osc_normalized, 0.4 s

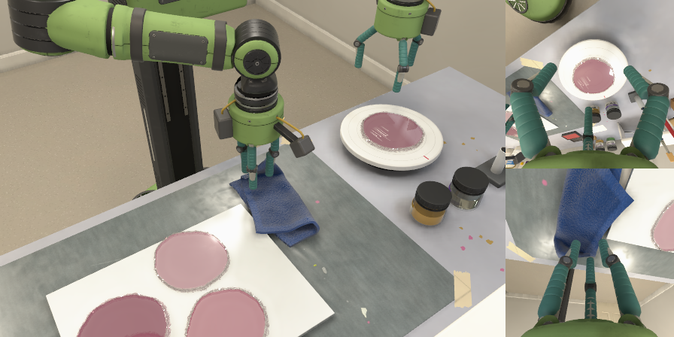R 516 -100 912, 0 0 -100, 71 -71 0, 34. L 488 216 982, 0 0 -100, 0 100 0, 102. Camera 997 -416 1451, -62 40 -68, 54 84 0

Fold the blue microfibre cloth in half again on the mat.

[0.196, -0.063, 0.065, 0.000, 0.000, 0.000, 0.34, 0.000, 0.000, 0.000, 0.000, 0.000, 0.000, -1.00]
